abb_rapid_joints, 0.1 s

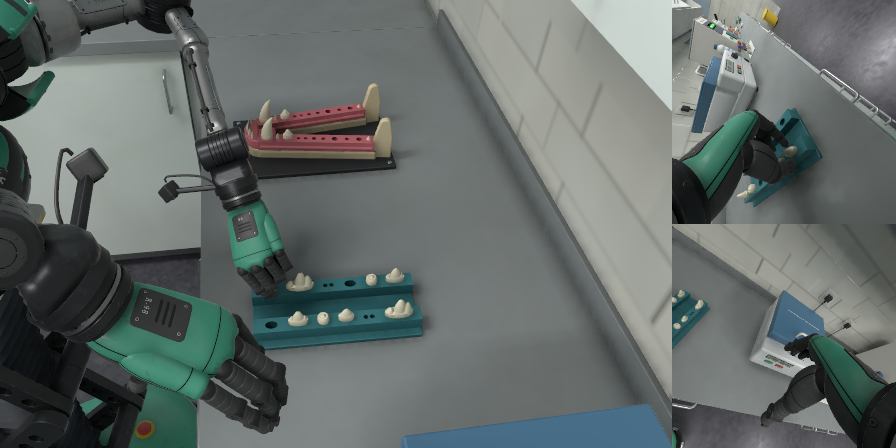R joints 69 70 -32 123 -105 99 -138, 427 -278 323, 0 0 -100, 100 0 0, 96, tips 15 -12 123, 21 106 124, 4 106 125, -13 107 122, -28 104 102. L joints 89 53 -107 120 62 -34 -9, 429 62 46, 34 6 -94, -16 99 0, 10, tips 15 -29 124, 15 -65 126, 6 -43 74, -10 -40 66, -21 -39 60. Torso joints 329. Camera 537 -549 800, -1 70 -71, 100 4 3
T_ROB_R: MoveAbsJ [69.1,70.1,-31.9,123.1,-105.1,98.5,-137.9], vmax, fine, tool0;
T_ROB_R: g_MoveTo 96.0;
T_ROB_R: Set_thumb [14.9,-12.0,123.1];
T_ROB_R: Set_index [21.1,105.6,124.2];
T_ROB_R: Set_middle [3.9,106.3,125.3];
T_ROB_R: Set_ring [-12.5,106.7,121.6];
T_ROB_R: Set_little [-28.2,104.4,102.2];
T_ROB_L: MoveAbsJ [88.7,53.4,-106.6,120.4,62.1,-34.5,-9.0], vmax, fine, tool0;
T_ROB_L: g_MoveTo 10.5;
T_ROB_L: Set_thumb [14.9,-28.6,124.4];
T_ROB_L: Set_index [15.0,-65.1,125.6];
T_ROB_L: Set_middle [6.3,-43.1,73.9];
T_ROB_L: Set_ring [-9.6,-40.1,66.2];
T_ROB_L: Set_little [-21.3,-39.0,59.8];
Set_torso [329.1];

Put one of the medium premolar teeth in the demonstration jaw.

T_ROB_R: MoveAbsJ [68.9,70.2,-32.0,123.1,-105.2,98.3,-137.8], vmax, fine, tool0;
T_ROB_L: MoveAbsJ [88.7,53.2,-107.3,119.9,61.5,-33.5,-8.6], vmax, fine, tool0;
T_ROB_L: g_MoveTo 10.7;
T_ROB_L: Set_thumb [15.0,-28.3,124.6];
T_ROB_L: Set_index [14.8,-64.9,125.5];
T_ROB_L: Set_middle [6.5,-43.3,73.6];
T_ROB_L: Set_ring [-9.6,-40.1,66.3];
T_ROB_L: Set_little [-21.2,-39.0,59.8];
Set_torso [330.0];
